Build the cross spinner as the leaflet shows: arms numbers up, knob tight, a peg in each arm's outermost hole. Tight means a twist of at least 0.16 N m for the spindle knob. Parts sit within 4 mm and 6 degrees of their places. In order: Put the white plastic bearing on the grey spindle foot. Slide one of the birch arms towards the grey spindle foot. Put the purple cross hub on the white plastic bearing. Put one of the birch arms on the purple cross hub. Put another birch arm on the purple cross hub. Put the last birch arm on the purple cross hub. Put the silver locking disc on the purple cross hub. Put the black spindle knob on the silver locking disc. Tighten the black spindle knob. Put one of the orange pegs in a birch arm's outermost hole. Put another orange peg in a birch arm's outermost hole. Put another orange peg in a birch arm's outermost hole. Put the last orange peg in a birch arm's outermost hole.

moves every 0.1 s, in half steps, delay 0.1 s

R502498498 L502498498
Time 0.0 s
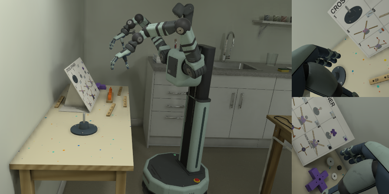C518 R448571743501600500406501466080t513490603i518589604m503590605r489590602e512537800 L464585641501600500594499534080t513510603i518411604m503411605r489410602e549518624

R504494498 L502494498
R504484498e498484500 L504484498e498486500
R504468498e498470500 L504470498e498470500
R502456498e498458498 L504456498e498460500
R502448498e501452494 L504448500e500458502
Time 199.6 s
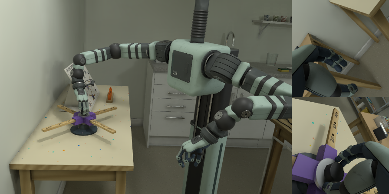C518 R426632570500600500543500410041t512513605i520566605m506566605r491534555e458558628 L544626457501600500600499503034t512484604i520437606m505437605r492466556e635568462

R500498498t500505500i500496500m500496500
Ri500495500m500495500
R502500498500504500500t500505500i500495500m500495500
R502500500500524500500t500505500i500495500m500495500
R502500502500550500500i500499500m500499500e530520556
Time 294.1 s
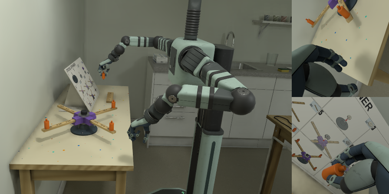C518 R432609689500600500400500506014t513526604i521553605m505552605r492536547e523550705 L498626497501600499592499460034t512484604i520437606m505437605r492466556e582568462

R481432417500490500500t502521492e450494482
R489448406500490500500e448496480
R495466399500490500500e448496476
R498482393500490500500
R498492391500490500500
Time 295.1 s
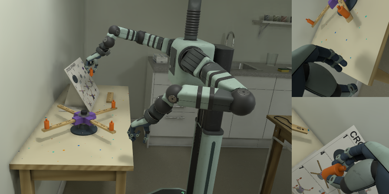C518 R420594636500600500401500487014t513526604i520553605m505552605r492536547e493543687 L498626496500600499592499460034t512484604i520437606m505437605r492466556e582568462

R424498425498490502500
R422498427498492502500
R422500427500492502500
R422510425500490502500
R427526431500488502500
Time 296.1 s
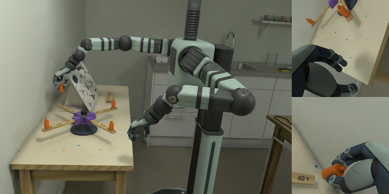C518 R387615604501600500405501469014t513526604i520553605m505552605r492536547e470548641 L498627496501600500592499460034t512484604i520437606m505437605r492466556e583568462

R504572502500496502500
R502538502
hold
R504498502
hold
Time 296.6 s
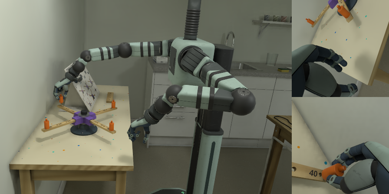C518 R386627604500600500406500466014t513526604i520553605m505552605r492536547e471558638 L498627496501600500592499460034t512484604i520437606m505437605r492466556e583568462

hold
hold
hold
R504498502
R506498505
hold
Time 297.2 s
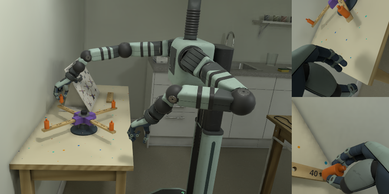C518 R387627604500600500406500466014t513526604i520553605m505552605r492536547e471558639 L498627496501600500592499460034t512484604i520437606m505437605r492466556e583568462

hold
hold
R502500500498500502500
R500502498496500504500
R500506498498500504500
R500510500
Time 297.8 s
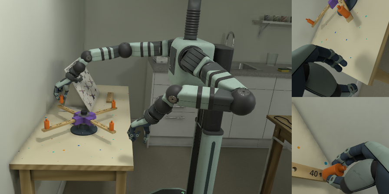C518 R386628604499600498406498467014t513526604i520553605m505552605r492536547e471558640 L498627496501600500592499460034t512484604i520437606m505437605r492466556e583568462

R502506500498500502500
hold
hold
hold
R504502502
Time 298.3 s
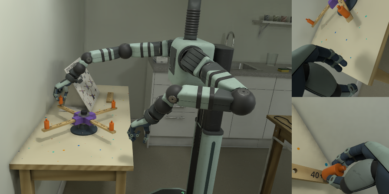C518 R386629604497600497406497467014t513526604i520553605m505552605r492536547e471559640 L498627496500600500592499460034t512484604i520437606m505437605r492466556e583568462

R504506502
R504508502
R504506502
R504504502
R502504502
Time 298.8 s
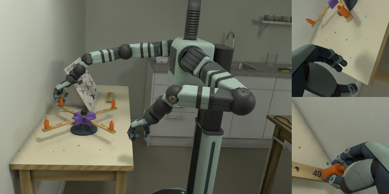C518 R386631604497600497406497467014t513526604i520553605m505552605r492536547e471560640 L498627496501600500592499460034t512484604i520437606m505437605r492466556e583568462

R502504500
R504506500
R504506502
R504504504
hold
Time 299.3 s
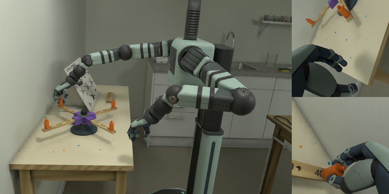C518 R386633603497600497406497467014t513526604i520553605m505552605r492536547e471561639 L498627496501600500592499460034t512484604i520437606m505437605r492466556e583568462

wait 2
Rt501510497i499494498m500495498
Rt501500500i500499500m500499500
Rt500499500i500501500m500501500
hold
Rt500500499i500501500m500501500
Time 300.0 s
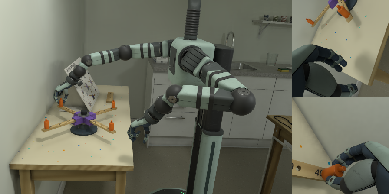C518 R386633604497600497406497467017t513524604i520554605m505553605r492536547e471561639 L498627496501600500592499460034t512484604i520437606m505437605r492466556e583568462

Ri500501500m500501500
Rt500495500i500505500m500506500
Rt500491500i500509500m500510500r500499504
Rt500493501i500507500m500507500
Ri500503500r500499504
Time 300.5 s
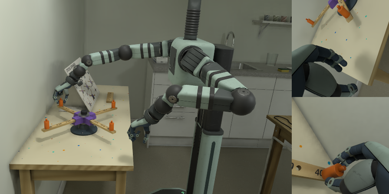C518 R386633604497600497406497467027t513520604i520560605m505559605r492536548e471561639 L498627496501600500592499460034t512484604i520437606m505437605r492466556e583568462

Rr500499504
Rr500499504
hold
Rr500500502
hold
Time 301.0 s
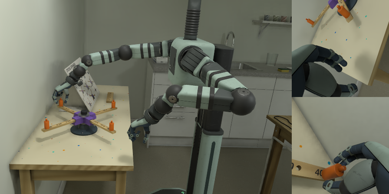C518 R386633604497600497406497467034t513516605i520563605m505563605r492534555e471561639 L498627496501600500592499460034t512484604i520437606m505437605r492466556e583568462

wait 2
R504496502
R504486502
R504472502
R504460502
R504454502500500502500
R504452502502500498500
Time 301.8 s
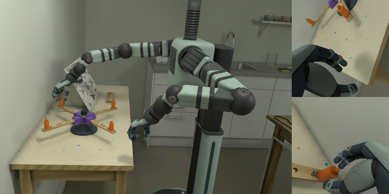C518 R386628604497600497406496467034t513516605i520563605m505562605r492534555e471558641 L498627496501600500592499460034t512484604i520437606m505437605r492466556e583568462

R504446502505500494500
R504436498505500494500
R504424500
R504414502e500458496
R506412505e502460496
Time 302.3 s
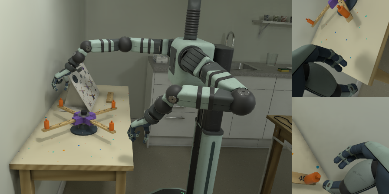C518 R386612603500600500406500467034t513516605i520563605m505562605r492534555e470548641 L498627496501600500592499460034t512484604i520437606m505437605r492466556e583568462

R506422505e501462488
R504438502
R504462500
hold
hold
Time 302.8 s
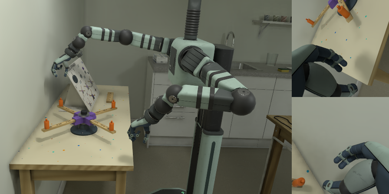C518 R386594603500600500406500467034t513516605i520563605m505562605r492534555e471539639 L498627496501600500592499460034t512484604i520437606m505437605r492466556e583568462

hold
hold
R504498502
hold
hold
